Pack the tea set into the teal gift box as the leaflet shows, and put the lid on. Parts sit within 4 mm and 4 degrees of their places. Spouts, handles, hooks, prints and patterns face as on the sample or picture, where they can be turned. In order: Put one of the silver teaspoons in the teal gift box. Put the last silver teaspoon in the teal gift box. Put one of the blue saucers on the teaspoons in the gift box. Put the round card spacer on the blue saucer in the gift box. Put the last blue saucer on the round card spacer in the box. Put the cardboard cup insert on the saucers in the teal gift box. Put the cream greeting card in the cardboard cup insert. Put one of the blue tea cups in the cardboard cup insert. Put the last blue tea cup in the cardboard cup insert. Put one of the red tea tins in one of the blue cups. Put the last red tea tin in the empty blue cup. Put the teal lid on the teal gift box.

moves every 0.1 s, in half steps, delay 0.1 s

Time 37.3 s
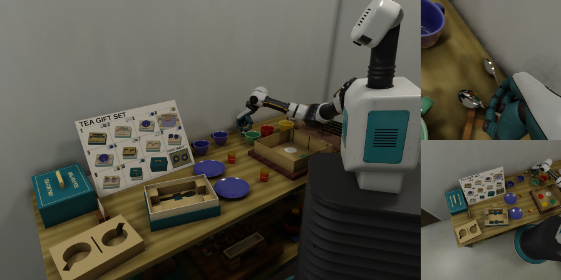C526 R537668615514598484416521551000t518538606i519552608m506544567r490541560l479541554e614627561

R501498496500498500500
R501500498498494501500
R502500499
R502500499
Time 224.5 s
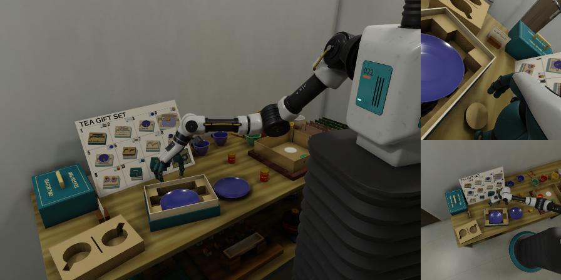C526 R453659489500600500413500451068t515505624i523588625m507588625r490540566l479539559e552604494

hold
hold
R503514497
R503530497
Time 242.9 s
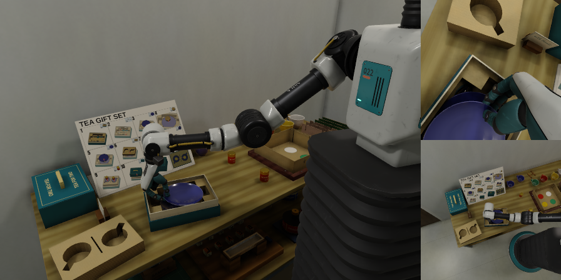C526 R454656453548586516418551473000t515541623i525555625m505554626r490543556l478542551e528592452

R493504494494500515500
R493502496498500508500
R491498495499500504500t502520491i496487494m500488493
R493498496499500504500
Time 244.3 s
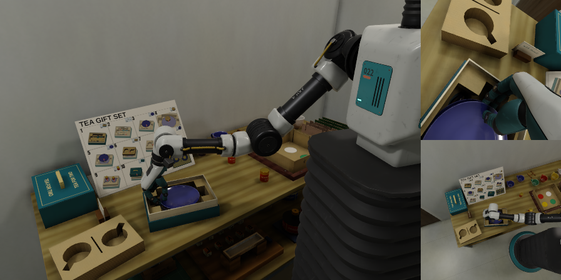C526 R451658452529595509409530471004t515539623i525559627m508557627r490543556l478542551e537602456

R512500501492500527500t500482501i500512498m500516498r500500504l501497503
R510500501494500521500t500481501i499510499m499514498r500499504l501498505
R508498502495500517500t500493501i499503500m499506499r500497504
R506496502496500513500t500501501i499499501m498502500r500497504l500500502
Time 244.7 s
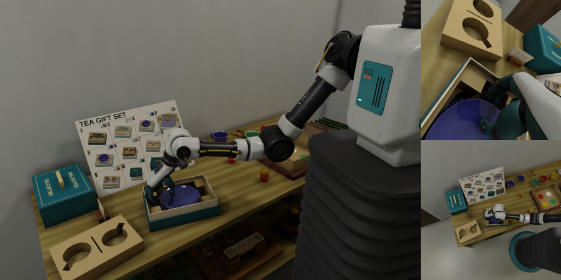C526 R452659452512599504406512469036t515521624i524571625m507572624r490542560l479539555e548610461

R506496502497500510500i500498500m499499500r500499504l500501503
R506494500496500505500m500497500r500501503l500500504
R504488499m500497501r500500502l500500502
R502480499r500500502l501500501
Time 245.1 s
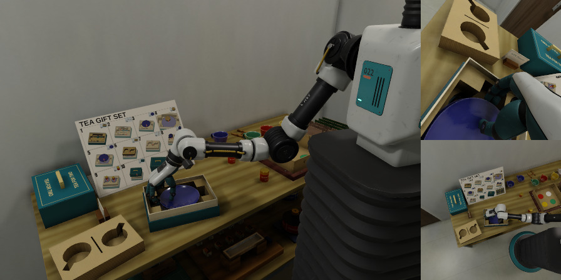C526 R453658453506600502405506469032t515524625i524570625m506571625r490541565l478539559e552613463

R502474499m500499500r500500501
R502476499
R502484499
hold
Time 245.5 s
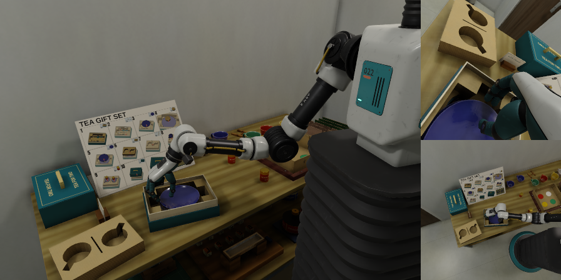C526 R453654453506600501405506469031t515524625i524570625m506570625r490540566l479539559e552612464

hold
hold
R499470496t500494500i500506500m500506500
R493446490t500489500i500510500m500510500
R483438480i500509500m500509500
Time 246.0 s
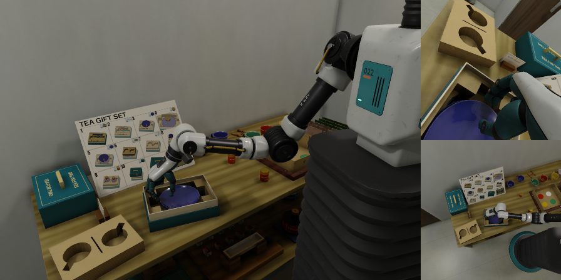C526 R453653452506600501405506469034t515523625i524571625m506571625r490540566l479539559e551612464

R476450474
R483470480
R495486490
R502496499
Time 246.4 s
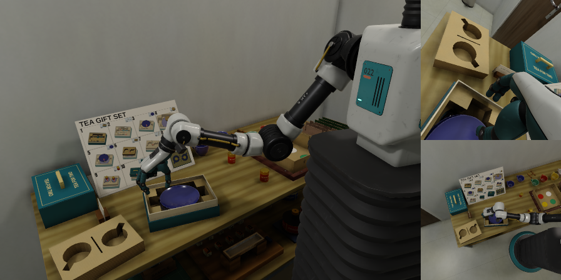C526 R448643449506600501405506469052t515513625i524580625m506580625r490540566l479539559e546609460

hold
hold
hold
hold
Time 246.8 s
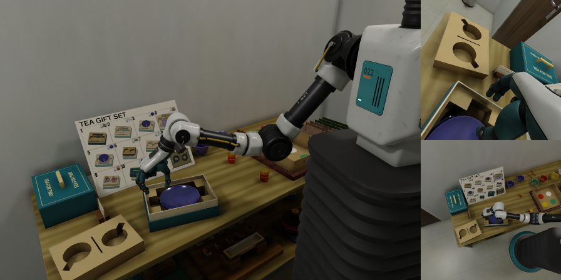C526 R448643449506600501405506469052t515513625i524580625m506580625r490540566l479539559e546609460

B506498507
B516496518
B527493530
B534491537
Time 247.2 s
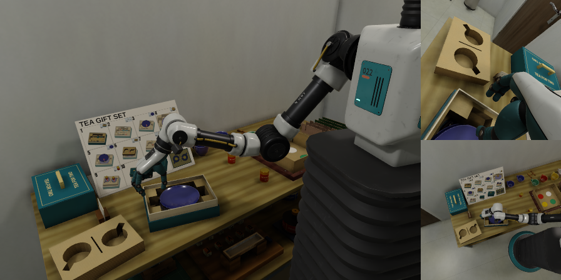C526 R444642443505600501406505466052t515513625i524580625m506580625r490540566l479539559e542609459

B538491541
B535491539
B528493532
B519495521
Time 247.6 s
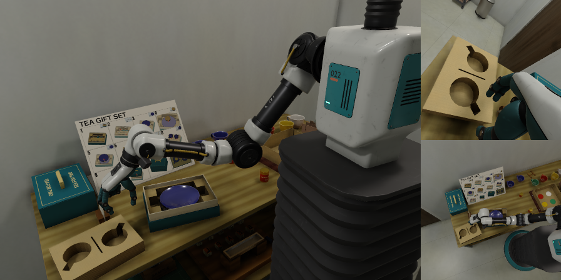C526 R424644423506600502411506455052t515513625i524580625m506580625r490540566l479539559e522609451

R514490502
hold
hold
hold
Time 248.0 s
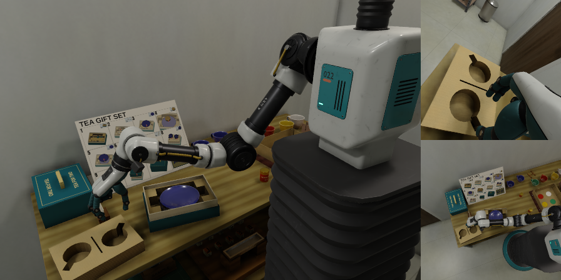C526 R422643419505600502412506453052t515513625i524580625m506580625r490540566l479539559e516610448

hold
hold
hold
hold
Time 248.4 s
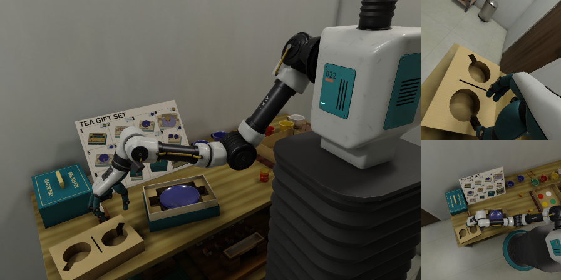C526 R421643419505600502412506453052t515513625i524580625m506580625r490540566l479539559e516609447

hold
hold
R499498496
R486508477499496502500
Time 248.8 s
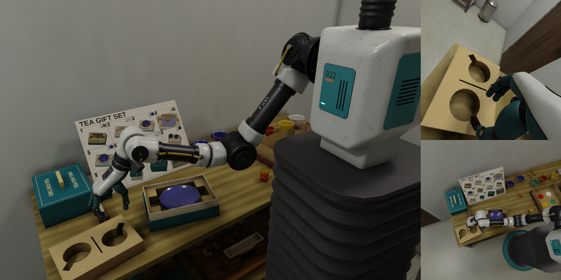C526 R422643419505600502412506453052t515513625i524580625m506580625r490540566l479539559e516609448

R471518456499492504500
R464530444498490506500
R463536441498490508500
R470538452496492507500
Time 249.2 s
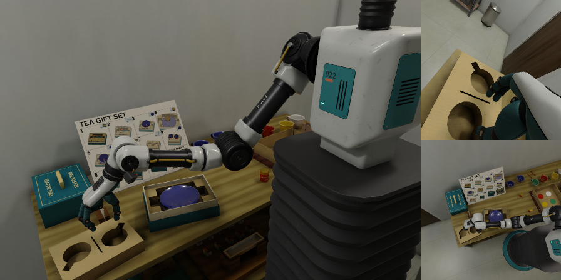C526 R415648411503600502414504449052t515513625i524580625m506580625r490540566l479539559e512606442

R477532464496494505500
R489518480
R498504491499498502500
hold
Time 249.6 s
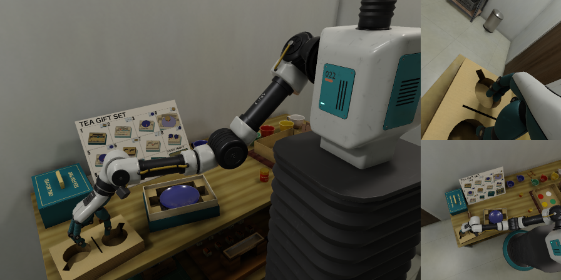C526 R411654404501600500416501445052t515513625i524580625m506580625r490540566l479539559e508601436

hold
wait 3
R500496500
hold
R500496500
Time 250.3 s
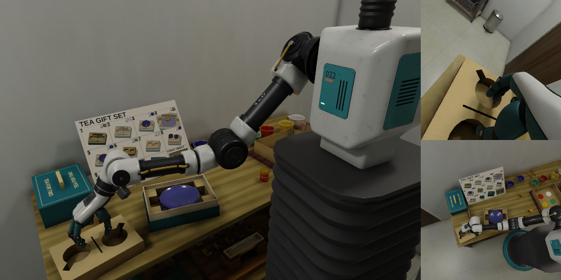C526 R411654404500600500416500445052t515513625i524580625m506580625r490540566l479539559e508601436

hold
hold
hold
R502512499
R503528497
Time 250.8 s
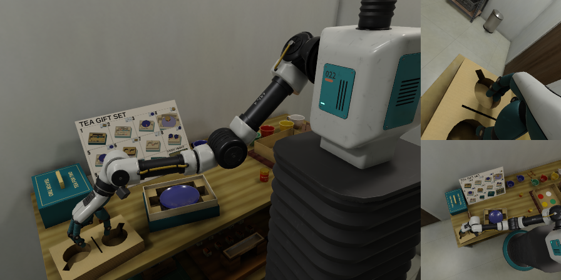C526 R410655404500600500416500445052t515513625i524580625m506580625r490540566l479539559e507601436

R505536497
R504530499
R504524499499500502500
R502518499
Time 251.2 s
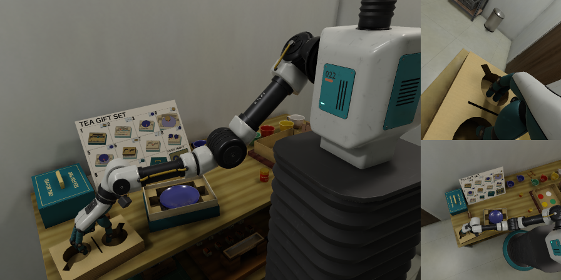C526 R411662404500600500416500445052t515513625i524580625m506580625r490540566l479539559e507600435

R502510499
hold
hold
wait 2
Rt500507500i500495500m500495500
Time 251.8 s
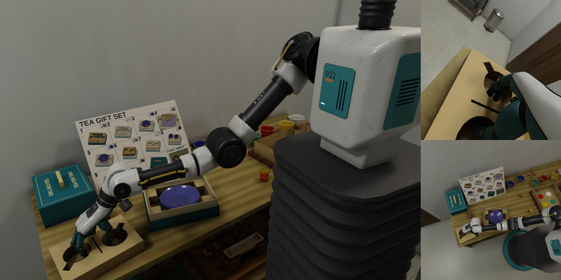C526 R411664404500600500416500445052t515513625i524580625m506580625r490540566l479539559e506600435

hold
Rt500506500i500495500m500495500
Rt500505500i500495500m500495500
Rt500504500i500495500m500495500
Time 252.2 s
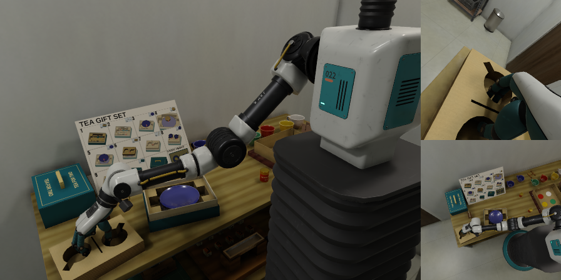C526 R411664404500600500416500445040t515520625i524575625m506575625r490540566l479539559e506600435

Rt500505500i500495500m500495500
Rt500505500i500495500m500495500
Rt500505499i500495500m500495500
Rt500501499i500499500m501500500
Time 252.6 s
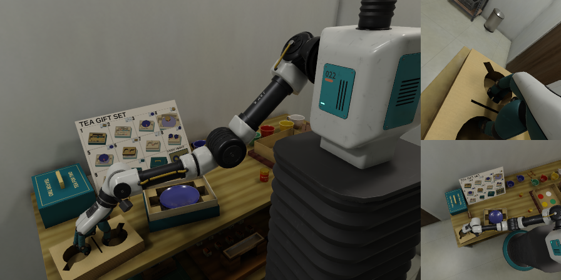C526 R411664404500600500416500445029t515524625i524568626m506568625r490540566l479539559e506600435

Rt500507498i499498499m500499499r500500499
Rt501513497i499496498m500496498r500500497l500500498
Rt501516496i499493498m499494498
Rr500500497l501500497
Rm500493498r500500497
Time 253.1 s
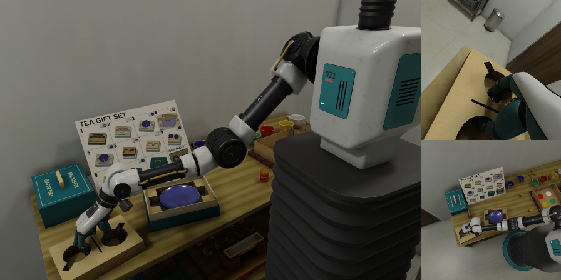C526 R411664404500600500416500445027t515526624i524569625m506569625r490540563l479539557e506600435

Rt501513497r500500497l501500498
Rr500500497l500500498
hold
Rm499494498r500501497l500500498
R502488499
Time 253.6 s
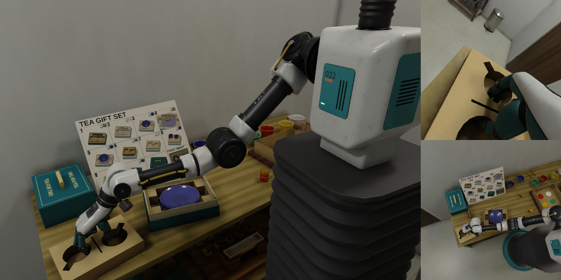C526 R411664404500600500416500445027t515526624i524568625m507568625r490540559l479540554e506600435

R502476499t502514497r500501498l500501498
R504460501503502497500
R505448504506504493500
R512438508507508492500r499501499l500501499
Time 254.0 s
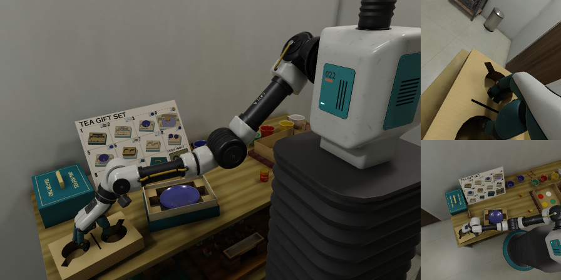C526 R411659404501600501416501446027t515526624i524568625m506568625r490541557l479541552e507600435

R520432516507510490500
R537430531510510488500
R552430550510512486500t501513497r500501499
R569442566508514488500
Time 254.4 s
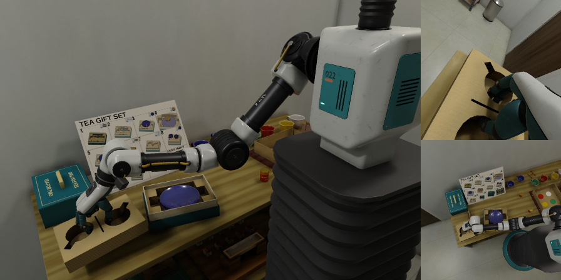C526 R416646409508599506413510452027t515526624i524568625m506568625r490542556l478541551e509602436

R576456574507514490500
R582472578506514493500
R584482578506514495500
R585490579502514499500
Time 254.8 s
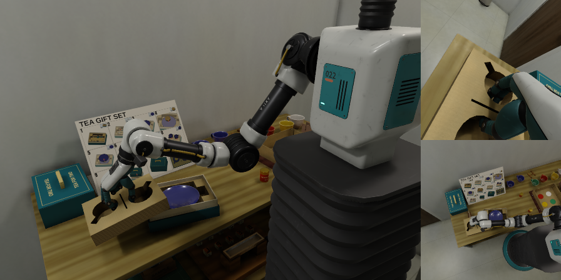C526 R431639424514599509409517462027t515526624i524568625m506568625r490543556l478541551e517610446

R585494579501514502500
R586498583500514506500
R586498583500514508500
R584500578499512510500
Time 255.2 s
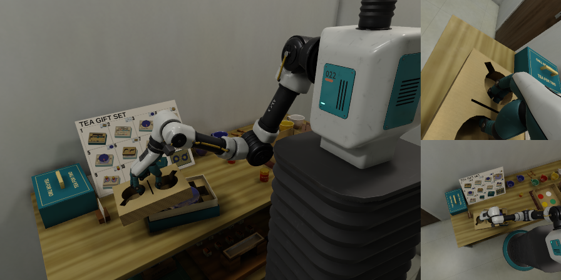C526 R448638441512599508405514471027t515526624i524568625m506568625r490543556l478541551e532617466

R576502568499512512500
R563506556498510514500
R550510544499508512500
R534510526498506508500
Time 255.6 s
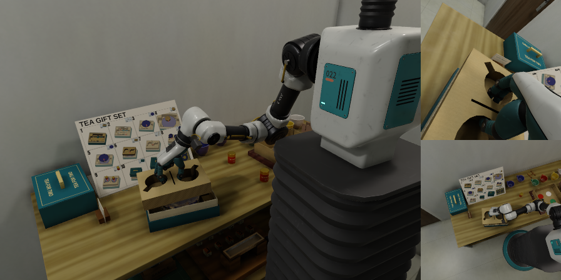C526 R463639454503600506402505479027t515526624i524568625m506568625r490543556l478541551e549611494

R516504511
hold
hold
R499498496
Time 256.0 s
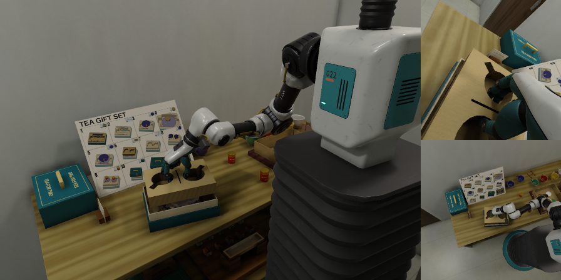C526 R466641457501600505402502481027t515526624i524568625m506568625r490543556l478541551e555606503

hold
R501500498
R499512498502498501500
R497524497502496499500
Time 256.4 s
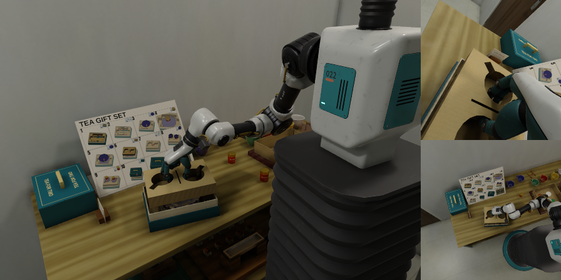C526 R466641457501600506402502481027t515526624i524568625m506568625r490543556l478541551e555606503

R497524495502496499500t500513497
R499516496
R498508491
R495502488
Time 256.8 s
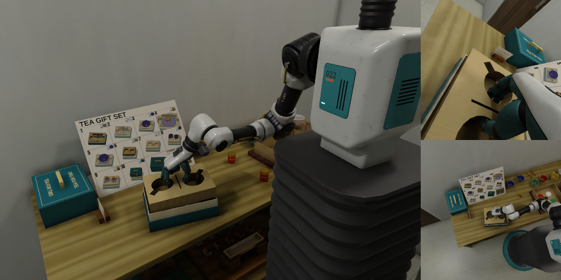C526 R465646457502600507402503479027t515526624i524568625m506568625r490543556l478541551e557609499

R496504491498500501500
R499508496496500501500
R502510501493500502500
R501510502493500502500
